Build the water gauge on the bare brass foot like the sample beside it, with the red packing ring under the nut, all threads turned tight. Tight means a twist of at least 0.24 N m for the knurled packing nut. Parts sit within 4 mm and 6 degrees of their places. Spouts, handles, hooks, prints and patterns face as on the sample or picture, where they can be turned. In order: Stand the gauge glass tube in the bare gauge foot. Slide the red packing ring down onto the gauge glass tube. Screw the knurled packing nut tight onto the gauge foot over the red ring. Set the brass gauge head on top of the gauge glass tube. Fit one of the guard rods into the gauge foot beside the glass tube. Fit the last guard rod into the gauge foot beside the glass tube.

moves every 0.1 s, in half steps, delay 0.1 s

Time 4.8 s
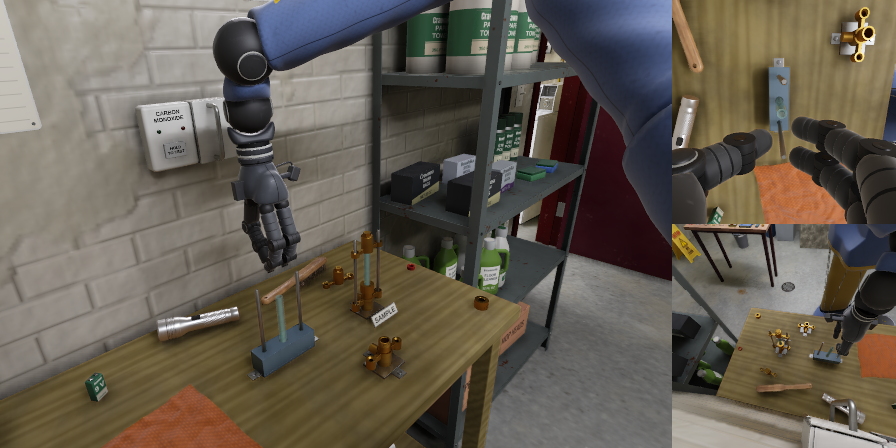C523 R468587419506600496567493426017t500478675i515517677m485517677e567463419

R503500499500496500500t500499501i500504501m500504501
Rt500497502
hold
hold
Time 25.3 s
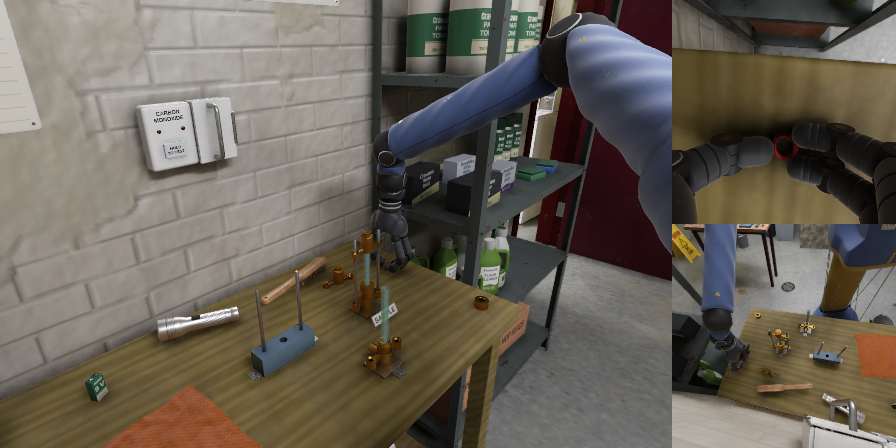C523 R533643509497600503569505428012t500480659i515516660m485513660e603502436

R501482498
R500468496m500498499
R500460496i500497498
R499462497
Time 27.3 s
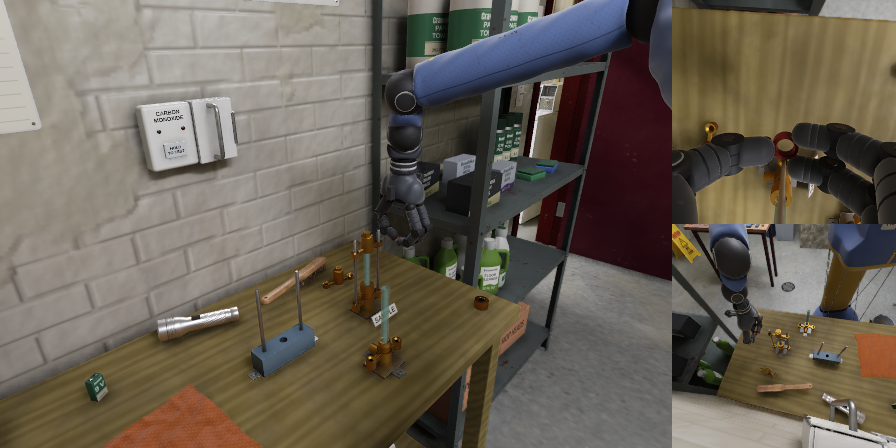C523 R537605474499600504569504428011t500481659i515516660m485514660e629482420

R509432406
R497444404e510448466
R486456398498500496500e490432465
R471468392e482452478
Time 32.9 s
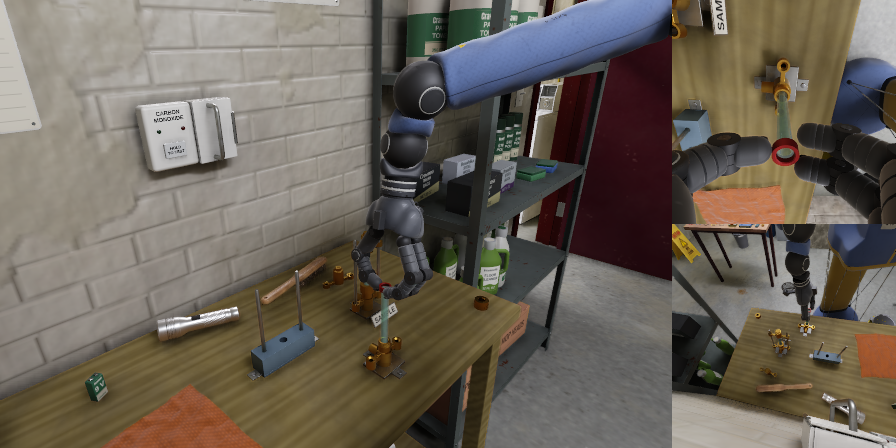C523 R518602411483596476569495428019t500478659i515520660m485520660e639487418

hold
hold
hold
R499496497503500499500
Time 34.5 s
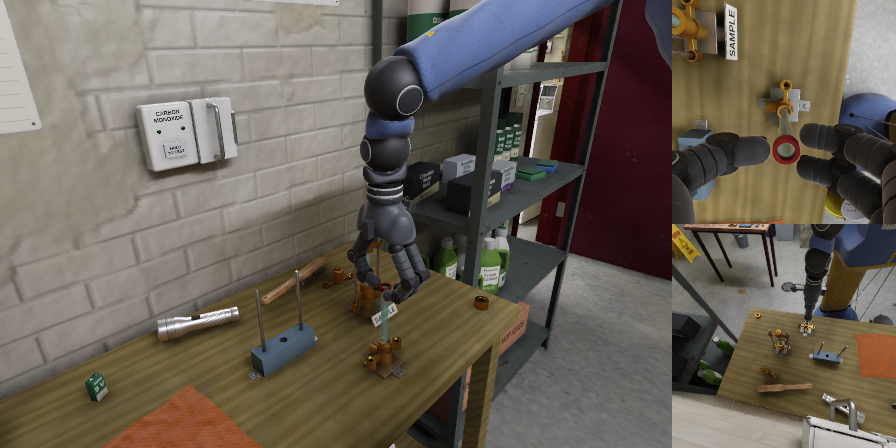C523 R519602411500600500569500427023t500477659i515522660m485522660e615465416

hold
R498496495
hold
hold
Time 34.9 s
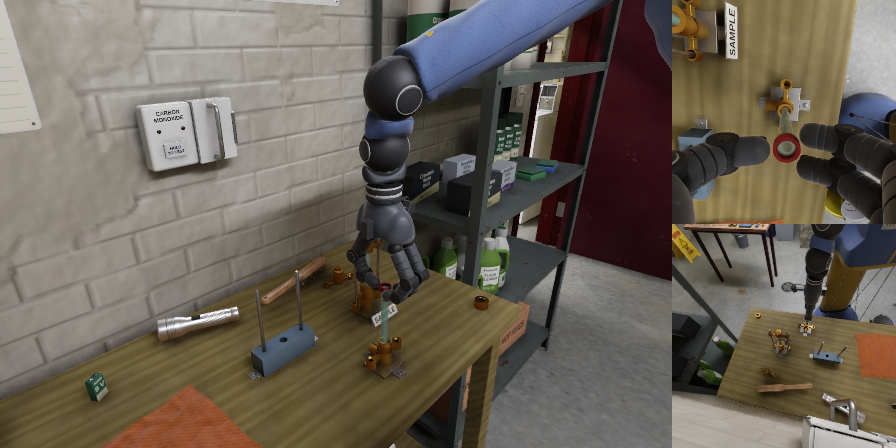C523 R518601410500600500569500427023t500477659i515522660m485522660e614464416

hold
Rt500505500i500495500m500494500
hold
Rt500505500i500495500
Rt500499500i500499500m500494500
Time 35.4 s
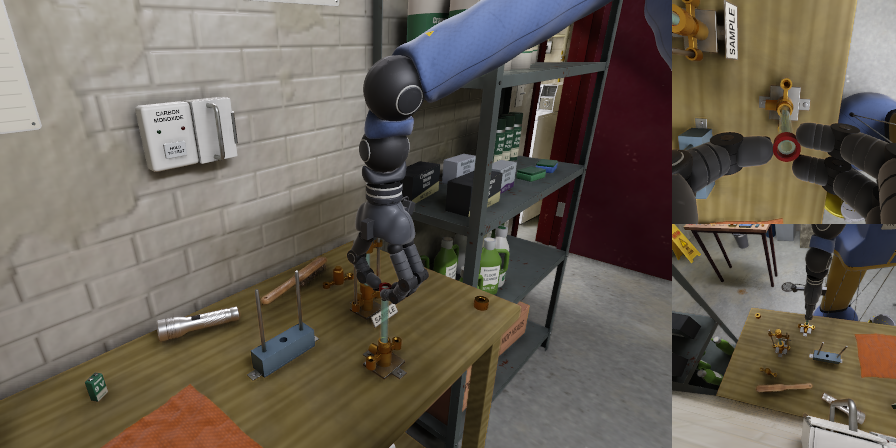C523 R518601410500600500569500427014t500481659i515518661m485516660e615465416

Rm500494500
hold
Rm500494500
Rt500501499m500499499
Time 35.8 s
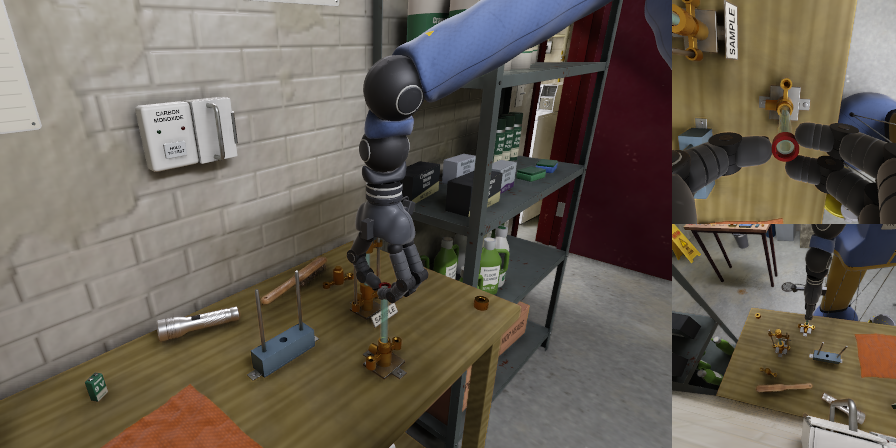C523 R518601411500600500569500427014t500479659i515518660m485511661e615465416

Rt500507497i500495498m500496497
Rt500510496i500493497m500495496
R502500497i500493497
R502508497t500508495i500492496m500493496
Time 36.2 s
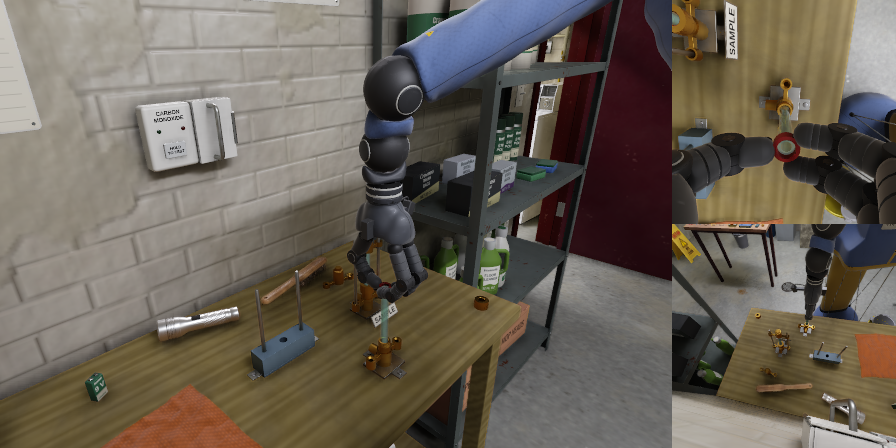C523 R518602410500600500569500427009t500482658i515517660m485510660e615465416

R501516498t500509495i500491496m500492496
R503522499t500511494i500489495m500491495
R503530499t500512494i500488494m500491495
R502540497t500513493i500487493m500490495
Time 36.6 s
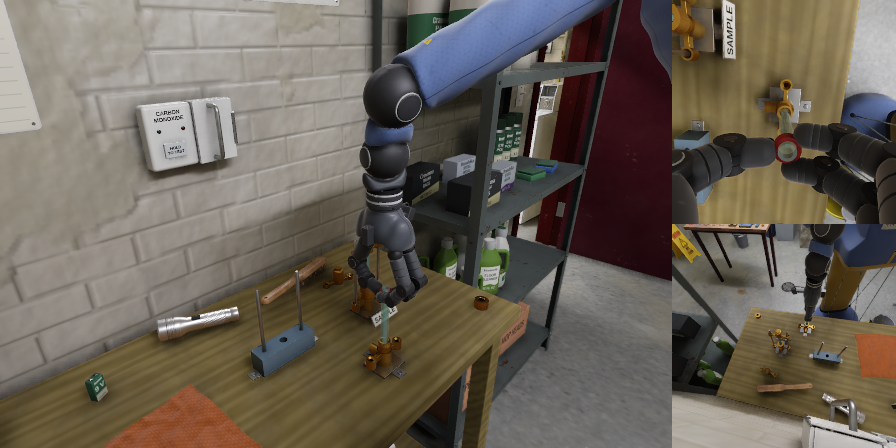C523 R518607411500600500569500427006t500483656i515517659m485507657e613467418

R502542497t500513493i500486493
R502540497t500515493i500484493m500492497
R501528498
hold
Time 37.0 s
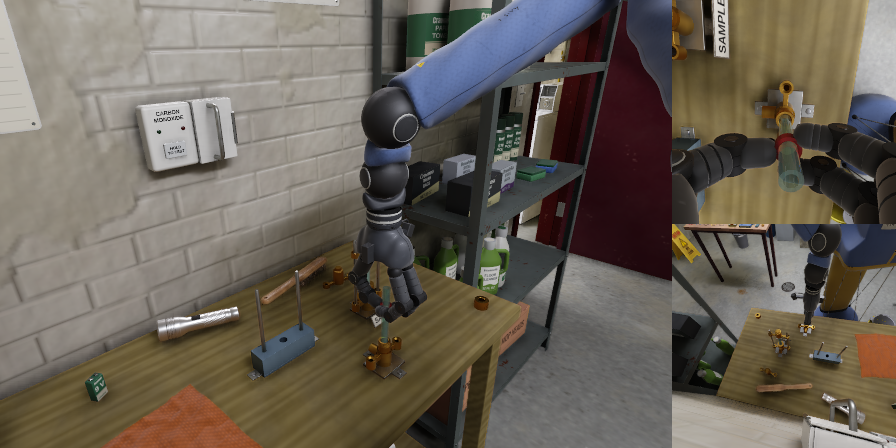C523 R518614411501600500569500427005t500484657i515517659m485506658e610471421

R502504497
Ri500483491
hold
Rt500512495i500484493m500493498
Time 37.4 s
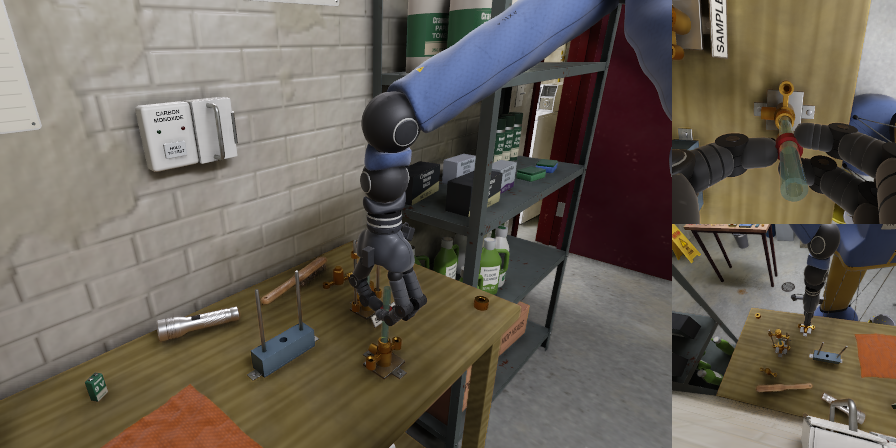C523 R518614411500600500569500427005t500484657i515517660m485506658e610471421

Rt500501507i500498507m500508511
Rt500472522i500529521m500540524
Rt500439522i500556521m500570521
Rt500434513i500565511m500571510
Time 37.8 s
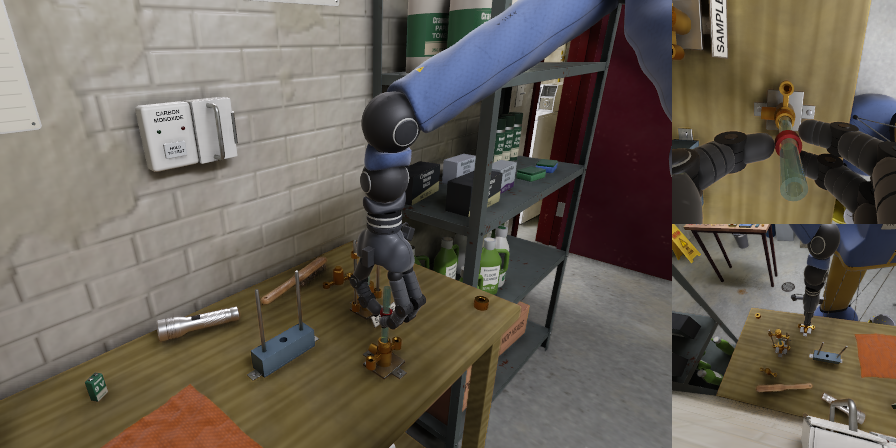C523 R519615411500600500569500427086t500446681i515554683m485554684e610471421

Rt500450499i500548499m500542499
Rt500476495m500521495
Rt500489497i500510497m500511497
hold
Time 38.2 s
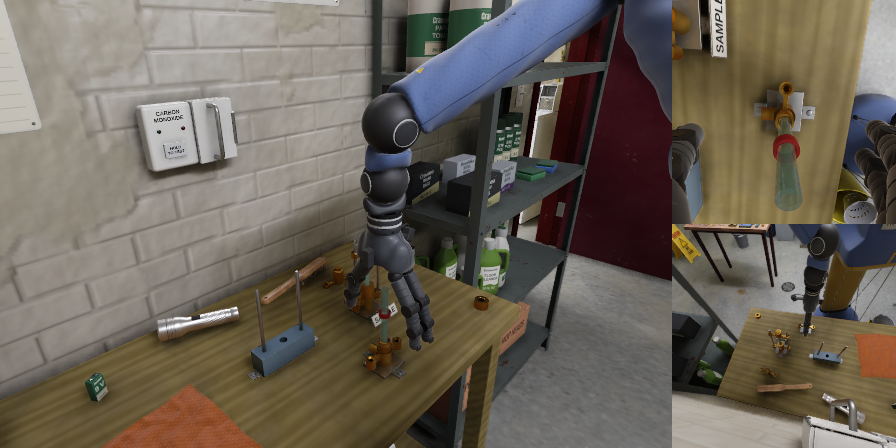C523 R519615411500600500569500427152t500410677i515589679m485586680e610471421

R499496497t500497499i500502499
Rm500501499
Rt500500499
Rt500501500
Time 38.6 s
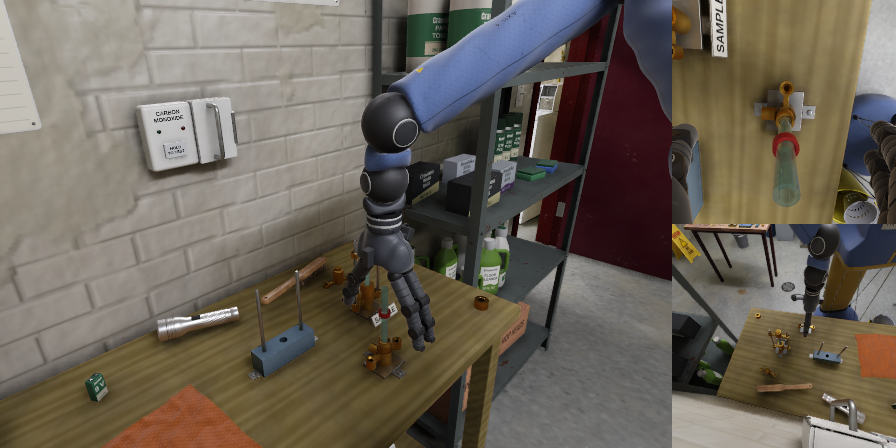C523 R518615411500600500569500427152t500408676i515590678m485590678e610471421

hold
hold
hold
hold
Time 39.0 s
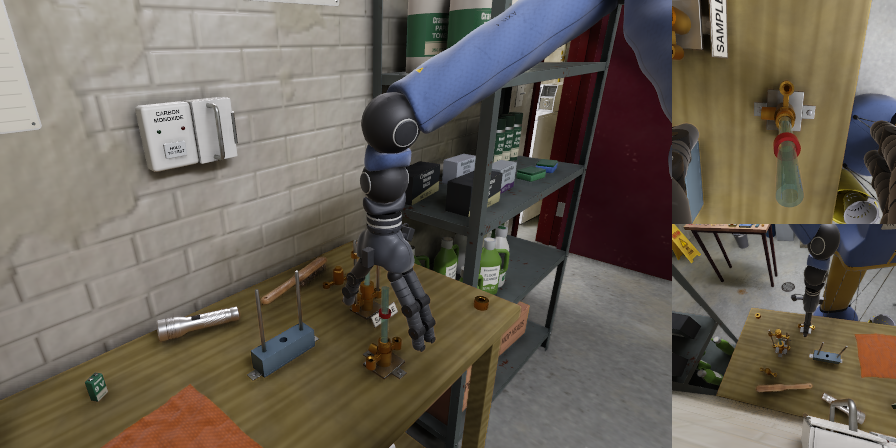C523 R518615411500600500569500427152t500408677i515591678m485590678e610471421

hold
hold
hold
hold
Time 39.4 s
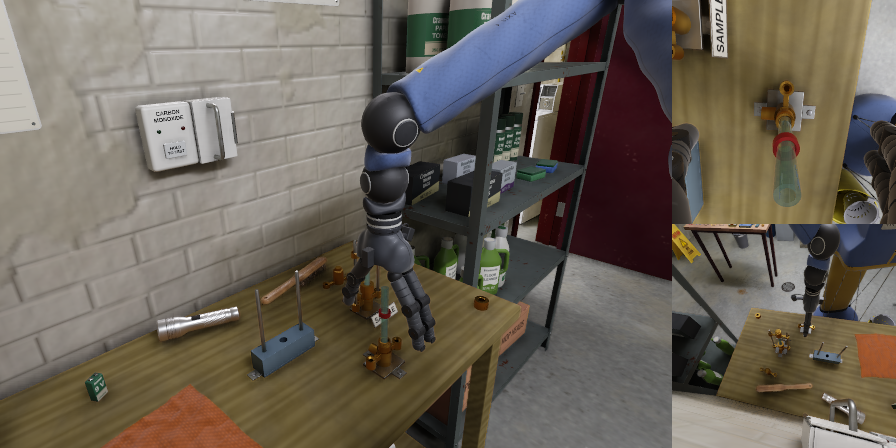C523 R518615411500600500569500427152t500408677i515591678m485590678e610471421

hold
hold
hold
hold
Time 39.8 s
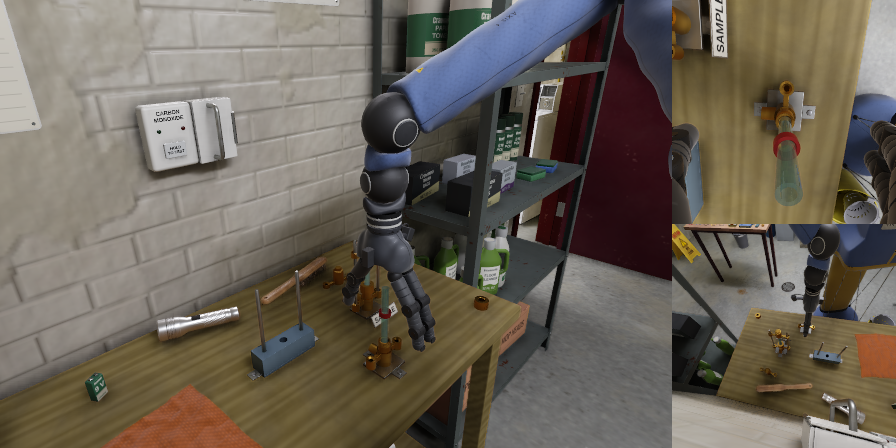C523 R518615411500600500569500427152t500408677i515591678m485590678e610471421

hold
hold
hold
hold
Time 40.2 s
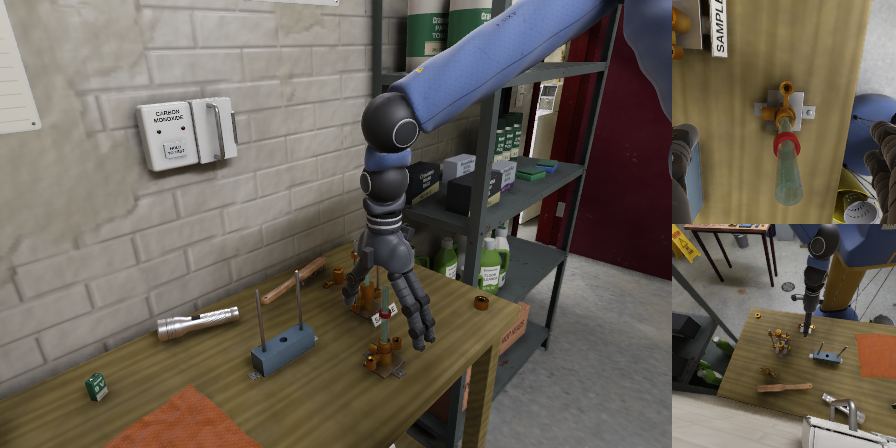C523 R518615411500600500569500427152t500408677i515591678m485590678e610471421

hold
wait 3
R503482499500494500500t500507500i500493500m500493500
R506468501500488500500t500512500i500488500m500487500
R522458510502482501500t500511500i500489500m500488500
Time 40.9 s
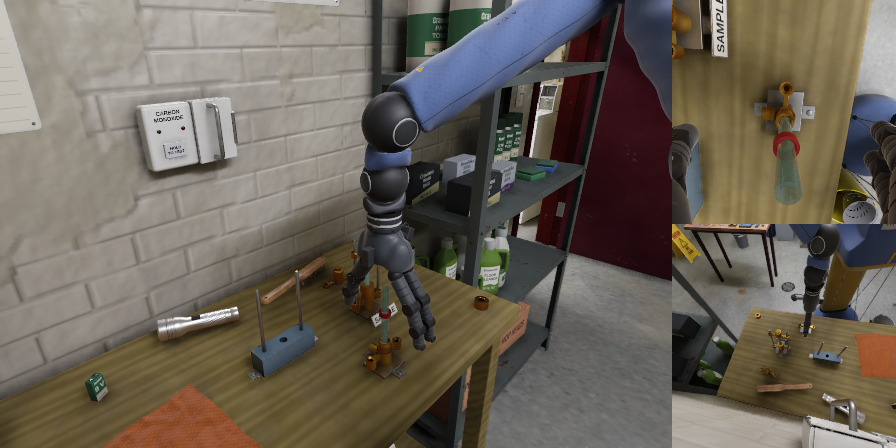C523 R519612411500600500571500429152t500412677i515586679m485586678e612470420

R538458522500476500500t500509500i500490500m500489500
R552468534500472500500t500507500i500490500m500488500
R560484541500470500500t500506500i500490500m500488500
R562498544500470500500t500506500i500490500m500488500
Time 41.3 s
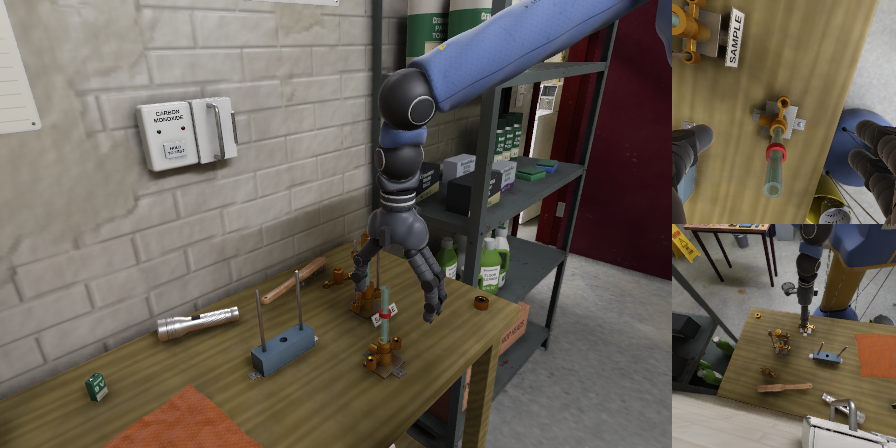C523 R528606417499600500583500444125t500424677i515573679m485571678e628471415

R562506544501472498500t500507500i500490500m500488500
R563512543501472498500t500507500i500489500m500488500e543502481
R561516542501470498500t500508500i500490500m500488500
R561516542503470499500t500508500i500489500m500488500
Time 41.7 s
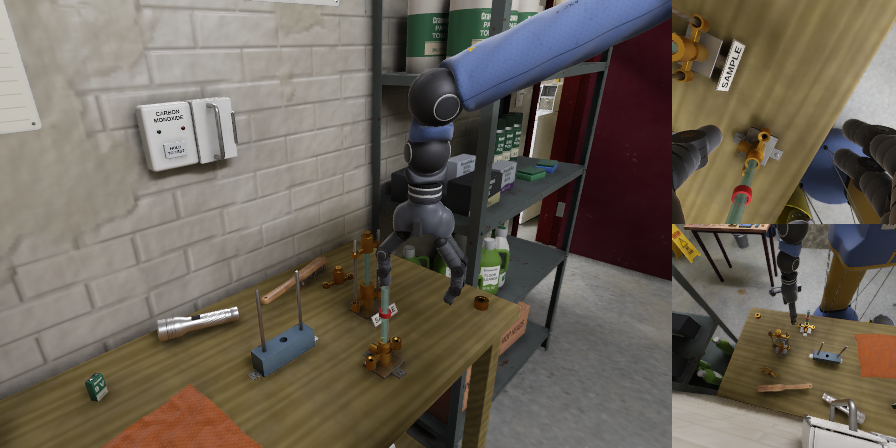C523 R542608428499600499594500466101t500433677i515559679m485555678e638472410

R561518542503472499500t500509500i500489500m500488500
R563518543501472498500t500509500i500489500m500488500
R563520543501470498500t500509500i500489500m500488500
R561518542500470500500t500509500i500488500m500488500
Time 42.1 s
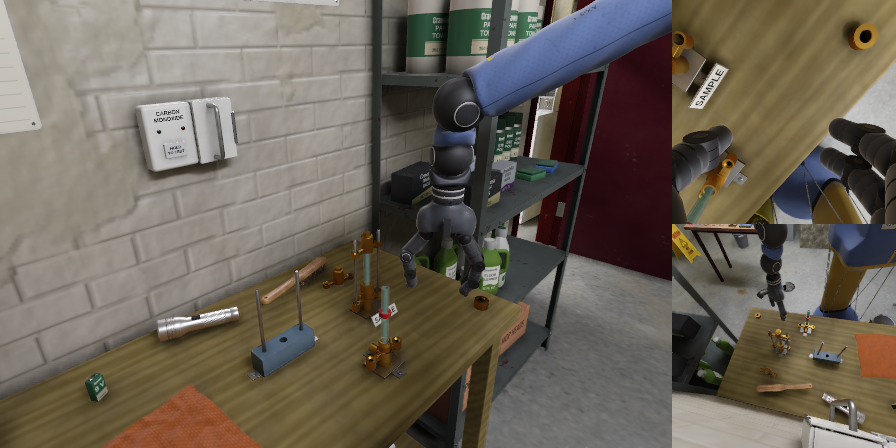C523 R554613437500600499599500485080t500443677i515548679m485543678e645470406

R561518542502470501500t500509500i500488500m500490500
R561518542503470499500t500511500i500488500m500495500
R561520539501470498500t500512500i500494500m500496500
R558522540500472500500t500512499i500495499m500498500
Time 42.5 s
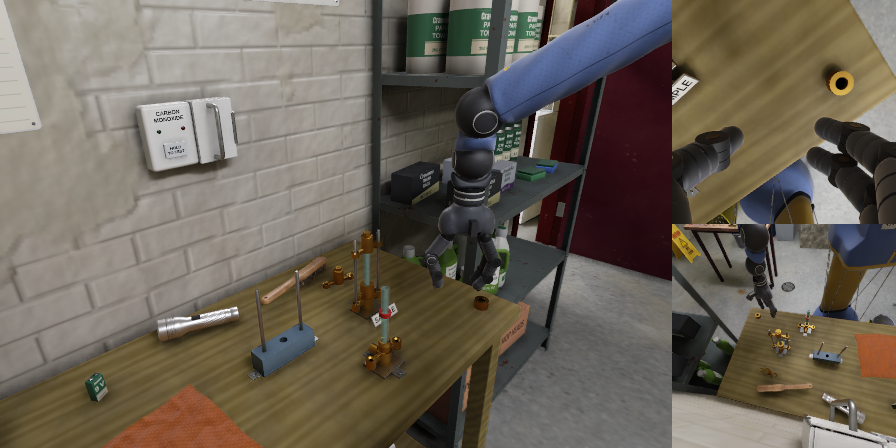C523 R569618447500600499599500510054t500456677i515533679m485532678e648469403

R560526541502472501500i500498500m500499500
R554530535502472501500t500507498i500492498m500494498
R547536531503474499500t500503500i500499500m500499500
R529534518501480498500t500505499i500496499m500496499
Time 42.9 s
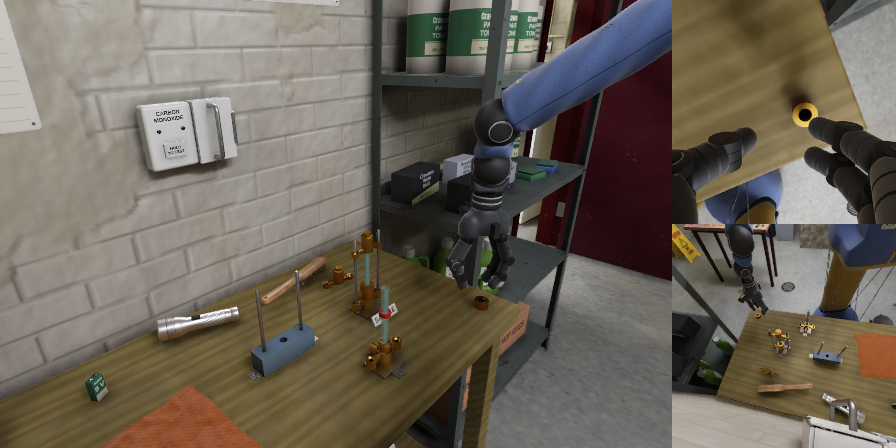C523 R579625455499600499596501528041t500465676i515529678m485529677e648469402

R514528508501486498500t500512497i500492498m500492498
R504514498502492501500t500501500i500500501m500501500
R500502496t500499501i500504501m500504501
hold
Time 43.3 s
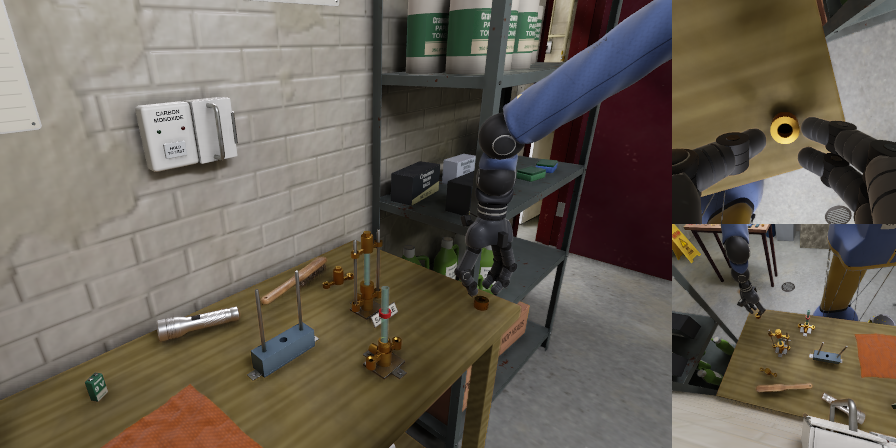C523 R582630457499600500593501537031t500471675i515526677m485525677e648471404

hold
Ri500501500
hold
hold
R501496498
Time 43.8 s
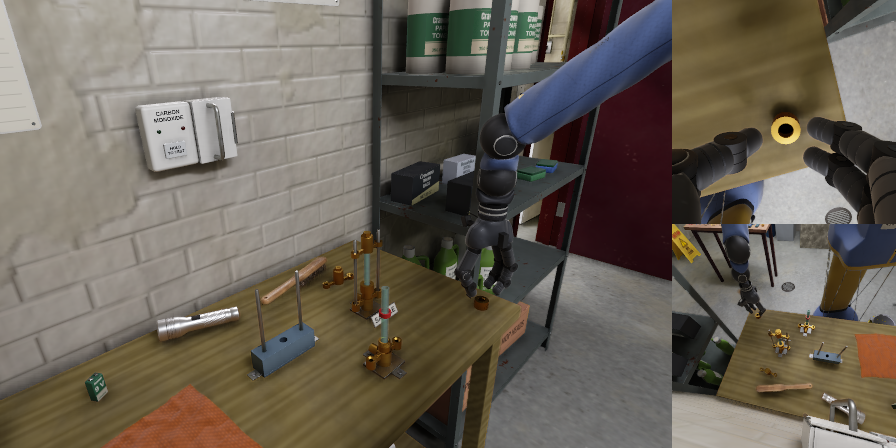C523 R582630457499600500593501537039t500468676i515530678m485530678e648471404

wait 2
R501498498
hold
R502504497
R501514494
R501522494
R502526497
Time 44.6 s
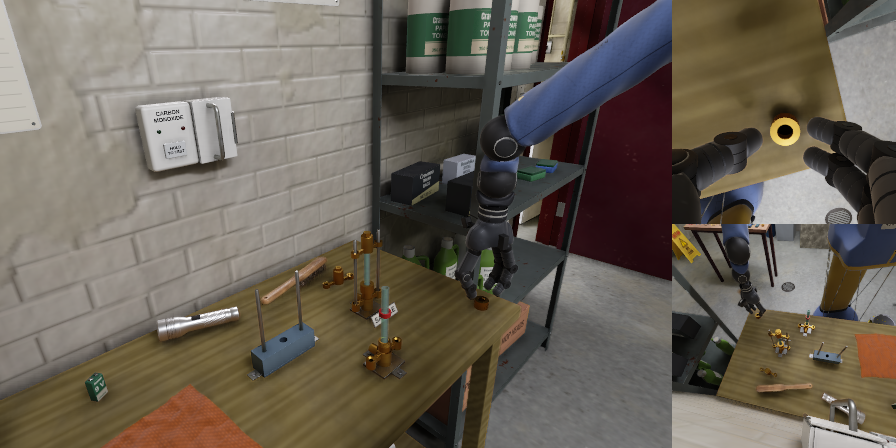C523 R582633457499600500593501537039t500468676i515530678m485530678e648473405

R501522498
R501520498
R502514497
hold
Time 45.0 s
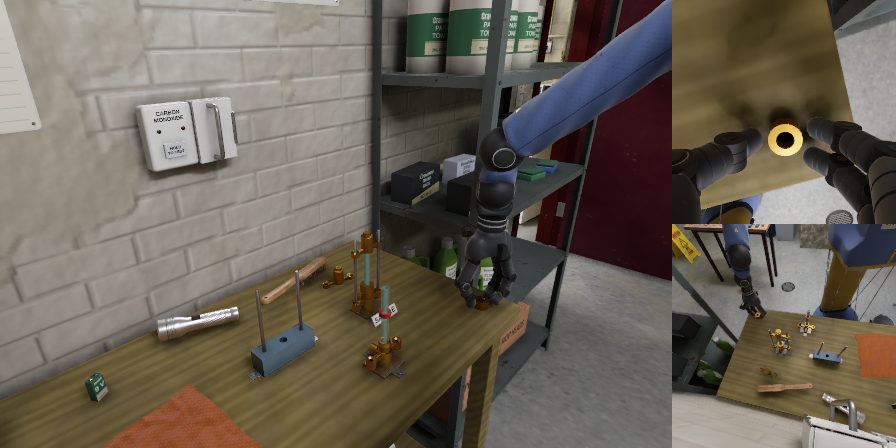C523 R583638457499600500593501537039t500468676i515530678m485530678e648476408

hold
R499496497
hold
Rt500504500i500495500m500495500
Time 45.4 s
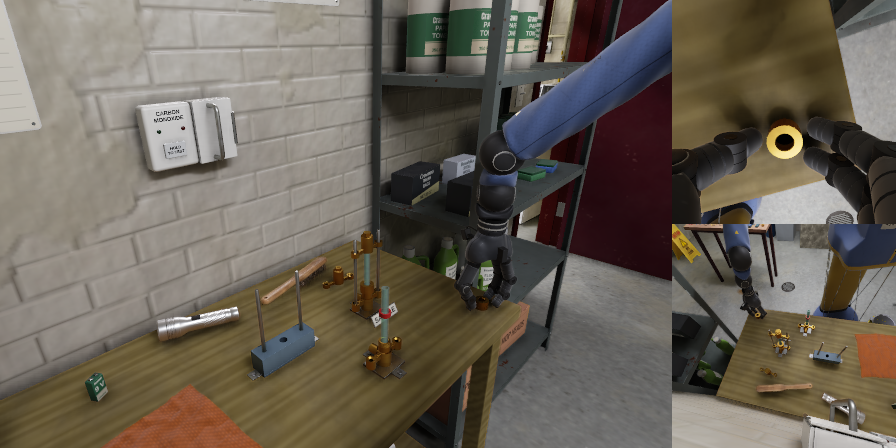C523 R582639457499600500593501537039t500468676i515530678m485530678e648476408

hold
Ri500495500
Rt500504500i500495500m500495500
Rt500504500i500495500m500495500
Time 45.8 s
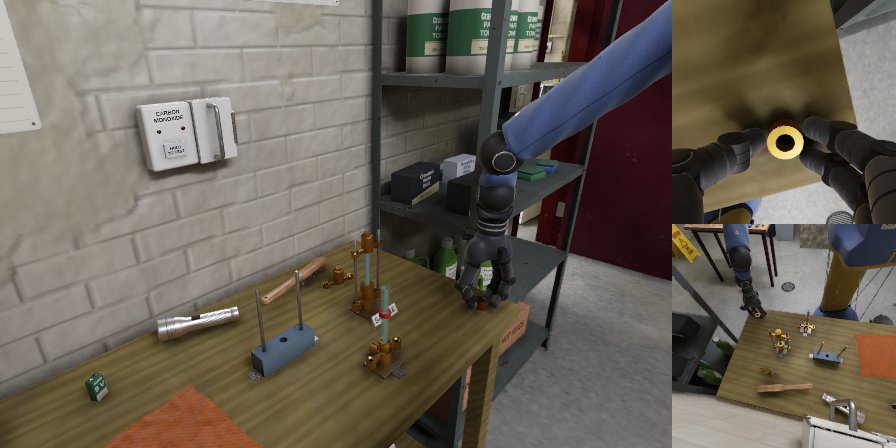C523 R582639457499600500593501537031t500472676i515526678m485525678e648476408

Ri500495500
Rt500500501i500495500m500495500
Rt500499500i500500499m500495500
Rm500495500
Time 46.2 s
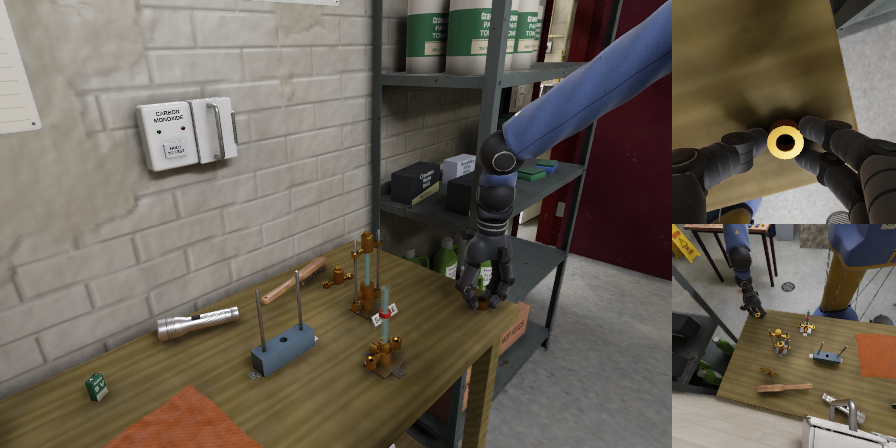C523 R582639457499600500593501537025t500474677i515522679m485520678e648476408

Rt500501500i500498500m500499500
Rt500506498i500495499m500498499
Rt500509498i500493499m500497498
R499490497500498500500t500507498i500495498
R496476495501492498500t500507498i500494498m500495498
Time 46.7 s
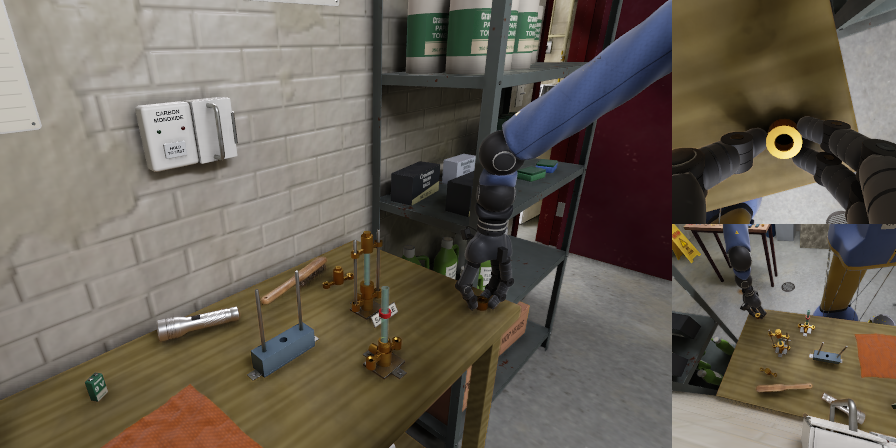C523 R582639457499600500593501537023t500475676i515521678m485519678e648476407

R486458488501484498500t500508498i500493498m500494498
R473444475500478500500
R460434466500472500500i500492498
R447428459500468500500t500509497i500491497m500493498
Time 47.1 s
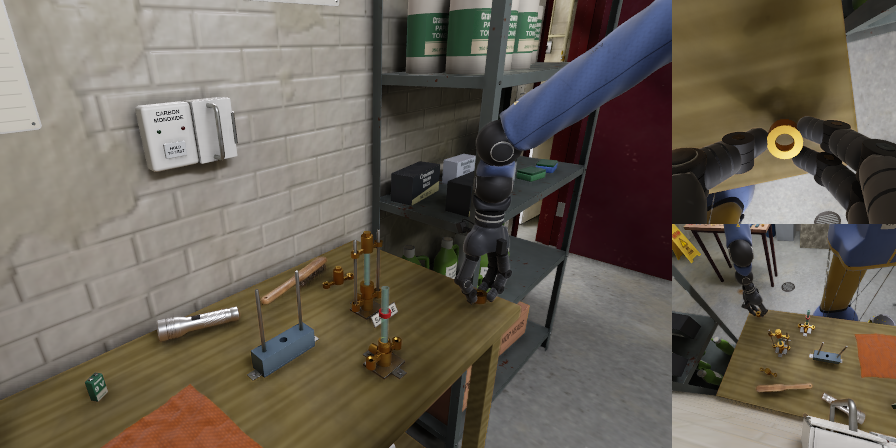C523 R578629454500600501587500549022t500475676i515521678m485519678e646469404

R441430455498466499500t500511496i500490497m500492497
R440432452498464499500
R438436451500464500500
R436434450500464500500
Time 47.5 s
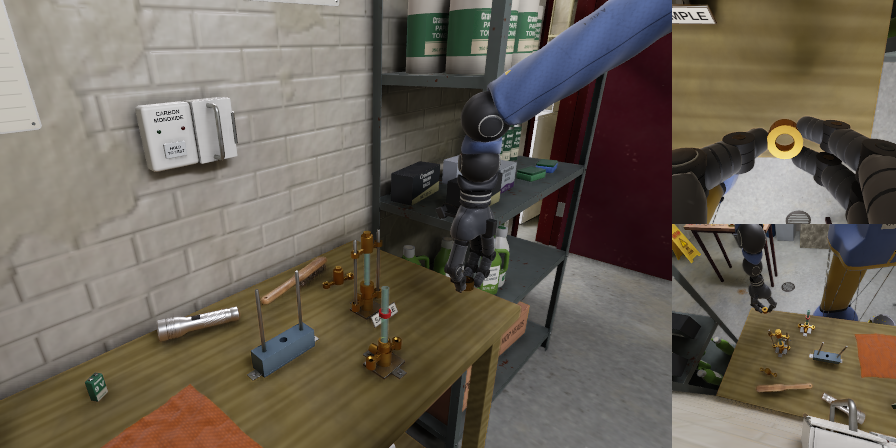C523 R566615444501600501572499570021t500476676i515521678m485518677e641460400

R436436447500464500500
R434440446498464499500
R431444447497464501500
R430446449499466502500e464472494
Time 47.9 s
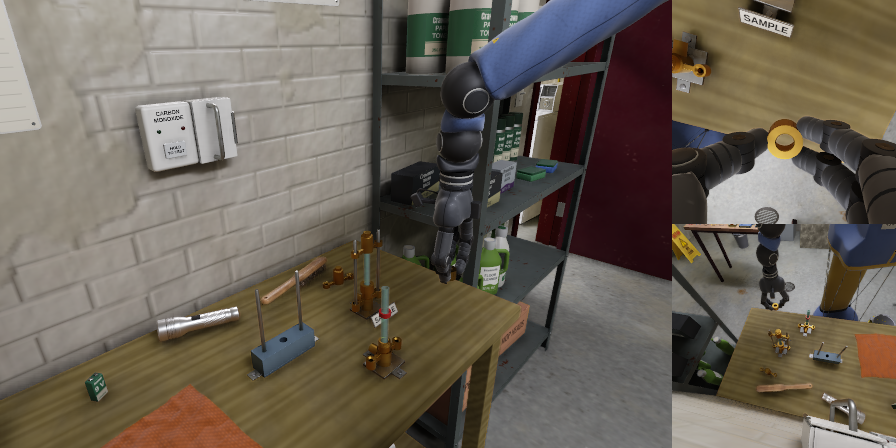C523 R551602433501600502550498586021t500476676i515521678m485518677e635453398

R429448446500466500500
R429452444500464500500
R426458444499464502500
R427464443499466502500
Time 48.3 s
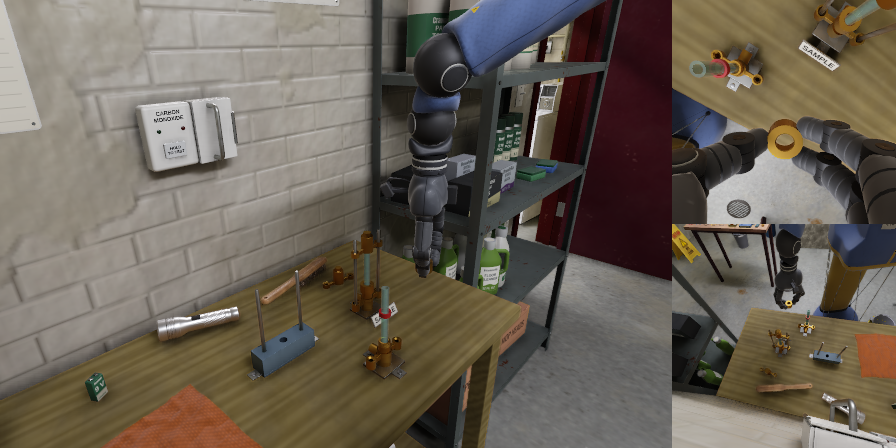C523 R536592422501600503526497597021t500476676i515521678m485518677e624446397

R430478445499468502500
R438496451499472502500e460514530
R454508463499478502500e476536542
R477518480499484502500e488534534
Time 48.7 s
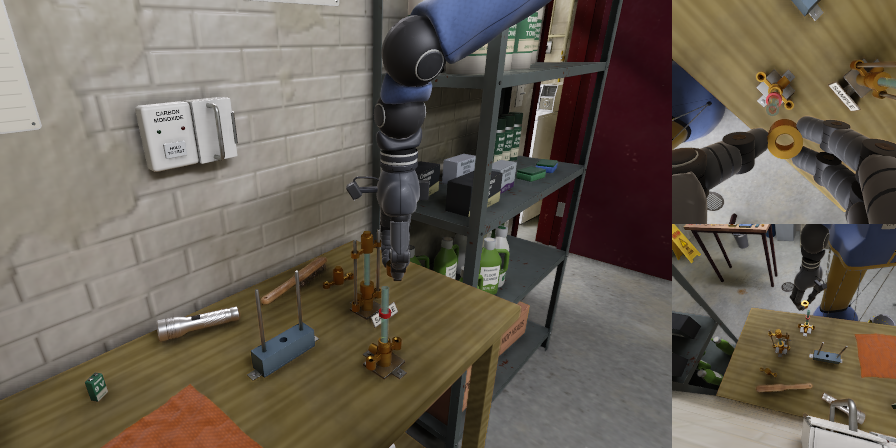C523 R521589411501600503503497600021t500476676i515521678m485518677e614446401

R492516491e494522522
R497504494499496502500e500512512
Re504508505
hold
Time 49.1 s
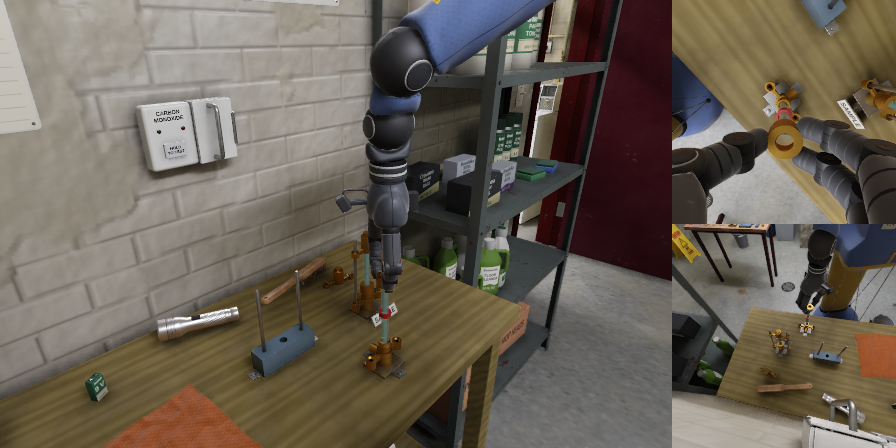C523 R519592410500600502497498600021t500476676i515521678m485518677e613448403

hold
R501508503498500503500
R502518505497500505500
R504522505497500505500
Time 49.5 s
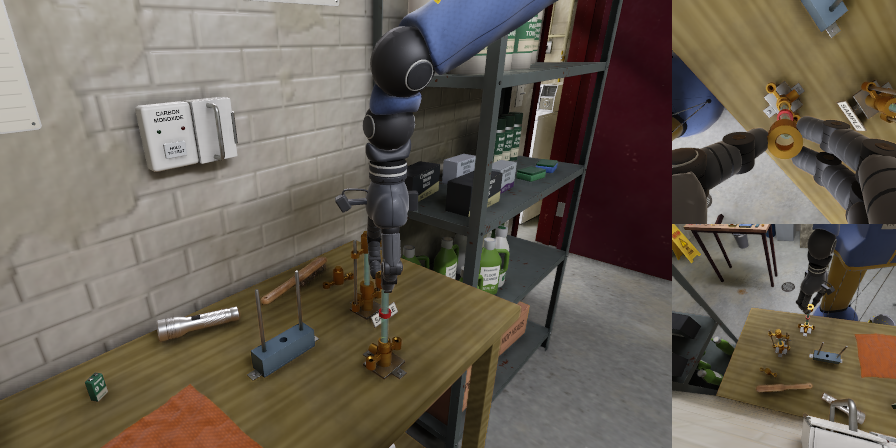C523 R519594411498600501497499600021t500476676i515521678m485518677e615450405

R503518499
R500508496
hold
hold
